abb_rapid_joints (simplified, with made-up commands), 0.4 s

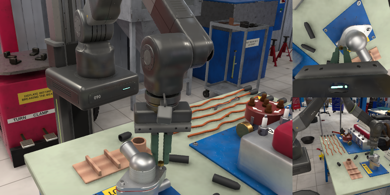R joints 13 56 68 0 56 24, 626 -202 99, -1 0 -100, -60 -80 0, 12. Torso joints 502. Camera 1006 -579 465, -69 61 -39, 66 75 1
MoveAbsJ [13.3,55.5,68.5,-0.1,56.2,23.8], v10, fine, tool0;
g_MoveTo 11.6;
Set_torso [501.9];

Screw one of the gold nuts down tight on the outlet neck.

MoveAbsJ [13.2,56.1,69.0,-0.3,54.7,24.1], v20, fine, tool0;
g_MoveTo 8.3;
